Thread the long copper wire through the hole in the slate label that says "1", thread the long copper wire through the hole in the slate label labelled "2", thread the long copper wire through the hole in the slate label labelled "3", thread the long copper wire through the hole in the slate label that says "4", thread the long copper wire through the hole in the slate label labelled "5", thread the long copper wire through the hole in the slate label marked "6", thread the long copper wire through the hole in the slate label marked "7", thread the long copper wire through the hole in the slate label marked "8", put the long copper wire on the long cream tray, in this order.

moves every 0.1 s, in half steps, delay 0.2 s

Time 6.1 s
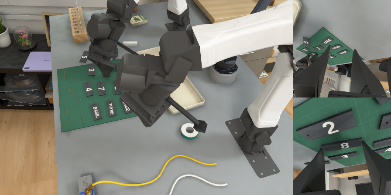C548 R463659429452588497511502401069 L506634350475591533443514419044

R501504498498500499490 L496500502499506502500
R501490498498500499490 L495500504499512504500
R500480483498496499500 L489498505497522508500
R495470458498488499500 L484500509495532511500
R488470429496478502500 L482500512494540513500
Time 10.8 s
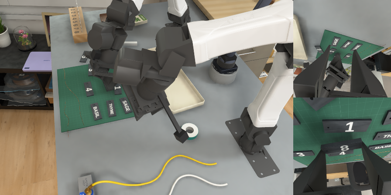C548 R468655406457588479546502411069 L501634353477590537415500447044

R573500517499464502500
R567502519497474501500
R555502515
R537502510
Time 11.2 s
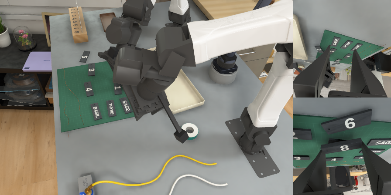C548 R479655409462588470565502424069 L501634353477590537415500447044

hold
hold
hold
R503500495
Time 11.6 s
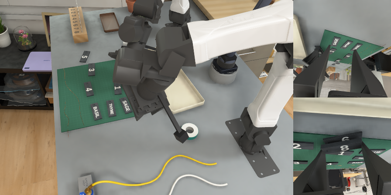C548 R488656412465588467571501430069 L501634353477590537415500447044

R506506494499500502500
R506510494
R503512495
hold
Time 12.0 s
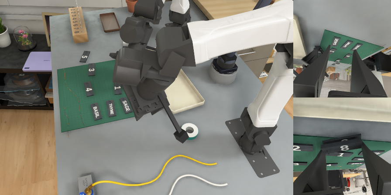C548 R489657412466588467571501430069 L501634353477590537415500447044

R498508499501500503500
hold
hold
R501504498500500500510
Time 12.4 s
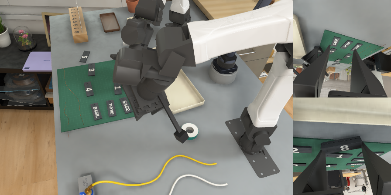C548 R489658412465587466571502430069 L501634353477590537415500447044

hold
hold
hold
R500506500
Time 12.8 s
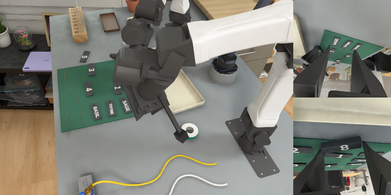C548 R489658412465587466571502430075 L501634353477590537415500447044

R499512502
R501516503501500498500
R501516503
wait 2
R502510501501500498460
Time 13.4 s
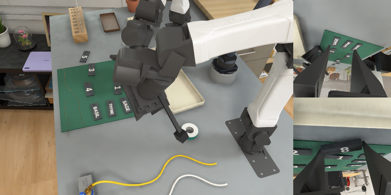C548 R489659412465587466571501430075 L501634353477590537415500447044

R502510501501500498460
R499510502501500498460
R499510502501500498490
R502500501501500498490
R500482500500500500490
R483472510500506500500
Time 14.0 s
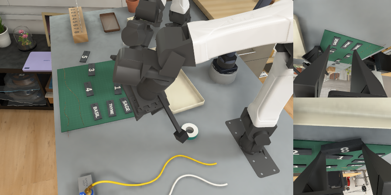C548 R489659412464587467571502430069 L501634353477590537415500447044

R459466525497518501500
R436468539496530502500
R419476549496540502500
R412484556496544502500
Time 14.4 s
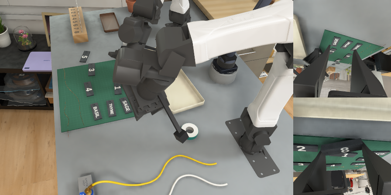C548 R486657415464588470567502426069 L501634353477590537415500447044

R410488558496544502500
R411492561498546503500
R413496562499546502500
R413498565499546502500
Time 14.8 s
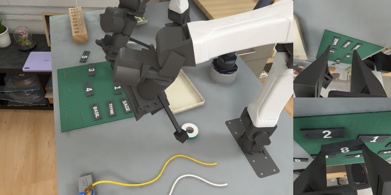C548 R474655423457588477549501413069 L501634353477590537415500447044

R415498566500546500500
R415498566499546502500
R415496566499546502500
R417498562499542502500
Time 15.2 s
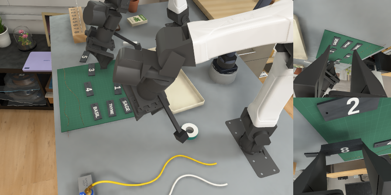C548 R458655435452587491522501402069 L501634353477590537415500447044

R420504557502534501500
R430508547502522501500
R447510536500512500500
R463508526499506502500
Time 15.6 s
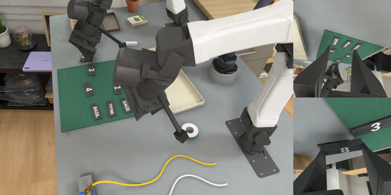C548 R446655444451587501501501400069 L501634353477590537415500447044

hold
hold
hold
R490502501501502503500
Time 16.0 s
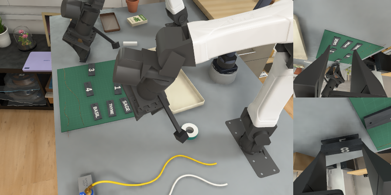C548 R439657450452588504495502400069 L501634353477590537415500447044

R489508505
R488512507501504503500
R489512505501504503500
L498500503
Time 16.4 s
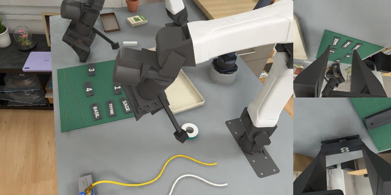C548 R439658450452587504495502400069 L501634353477590537415500447044

hold
R498504503
R498504503
R498504503502502501510
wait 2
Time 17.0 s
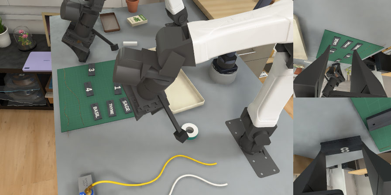C548 R438659450451587505494502400069 L501634353477590537415500448044

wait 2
R501510503501500498500
R502516501
R503516499
hold
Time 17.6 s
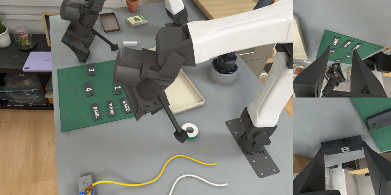C548 R438659450451587505494502400075 L501634353477590537415500448044

hold
R502510504499500497460
R502510501499500497460
R503510502501500498490
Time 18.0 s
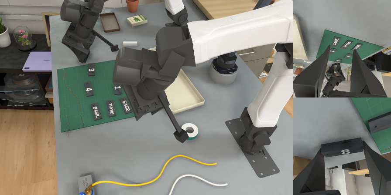C548 R438660450451587505494503400075 L501634353477590537415500448044

R503510502501500498490
R502502504501500498490
R502486501
R504472486498496499500
R506462458497488501500
R510460425498478503500
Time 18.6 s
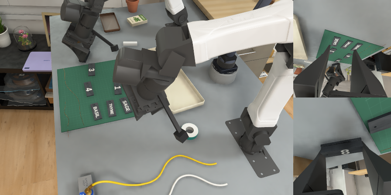C548 R439660450452587505494503400069 L501634353477590537415500448044

R513466395497470505500
R517476379497464505500
R521488372498462503500
R526496375499462502500
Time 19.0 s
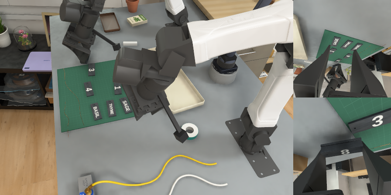C548 R441655441453588500504502400069 L501634353477590537415500448044

R528498376499462502500
R527498385499466502500
R520500398499474502500
R515500416499484502500
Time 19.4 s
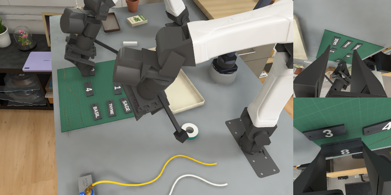C548 R446654420453587489526502403069 L501634353477590537415500448044

R511502437
R506500458499496502500
hold
hold
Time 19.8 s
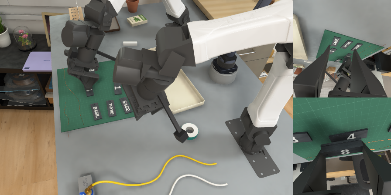C548 R449655405454587483537502407069 L501634353477590537415500448044

R497496493
hold
R496498495
R498504496
R500510493
R501516496
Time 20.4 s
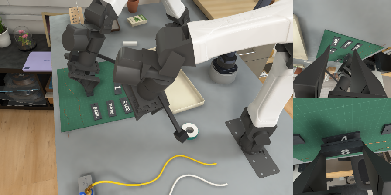C548 R450656403455588483538502407069 L501634353477590537415500448044

R499514497
hold
hold
hold
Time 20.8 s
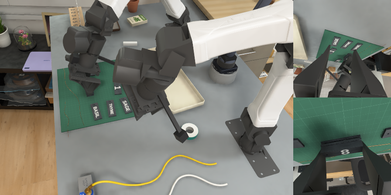C548 R450658403455587483538502407069 L501634353477590537415500448044

R499502497499500502510
hold
R499502497
hold
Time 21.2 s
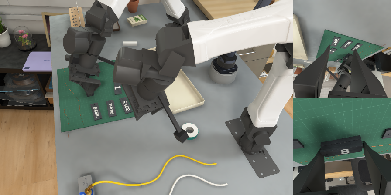C548 R450658403454587483538501407075 L501634353477590537415500448044

R501502498500500500500
R500508500
R502512501501500498500
R502516501
R502516501
hold
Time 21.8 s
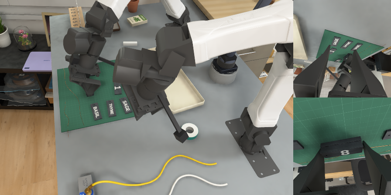C548 R450658403454587483537501407075 L501634353477590537415500448044

hold
R503510502501500498460
R503512502501500498460
R501512503501500498460
R499512504501500498490
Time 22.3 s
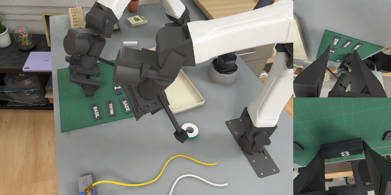C548 R450659403454587483538502407071 L501634353477590537415500448044

R501502503501500498490
R500486500500500500490
R497474515500504500500
R492464540498510503500
R487460566495518504500
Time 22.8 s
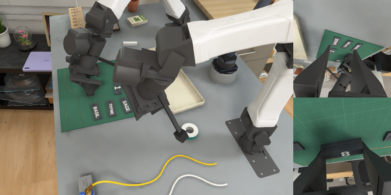C548 R450659404455588484537502407070 L501634353477590537415500448044

R486464589494524506500
R487474595496524507500
R489488589497520505500
R493496572
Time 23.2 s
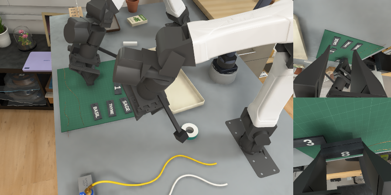C548 R449655416453588488528501404070 L501634353477590537415500448044

R493498553498506503500
R494496534
R493492514497502505500
hold
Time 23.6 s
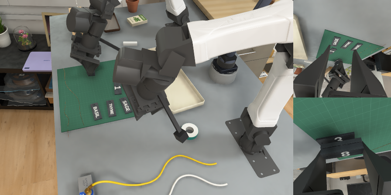C548 R448656428453588491521502402070 L501634353477590537415500448044

R493488500
hold
R494492498
R491498499498502503500
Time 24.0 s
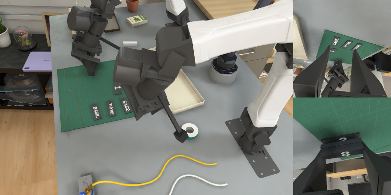C548 R448656430452587491521502402070 L501634353477590537415500448044

R490502501
R491508499
R493512500499502502500
hold
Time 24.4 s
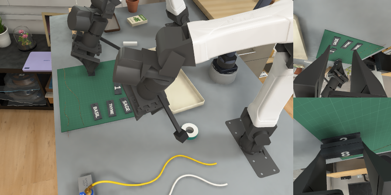C548 R448656430452587491520501402070 L501634353477590537415500448044

hold
hold
R494500498498502503510
hold
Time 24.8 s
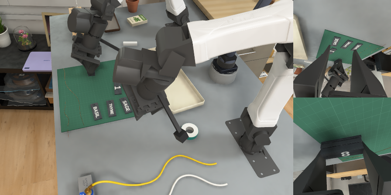C548 R448658430452587492520502402070 L501634353477590537415500448044

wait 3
R498504503502502501500
R501510503
R501514506501500498500
R501516506
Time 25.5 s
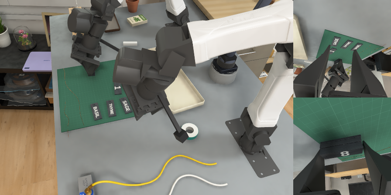C548 R448658429452587491520501402075 L501634353477590537415500448044

hold
R502510501
hold
hold
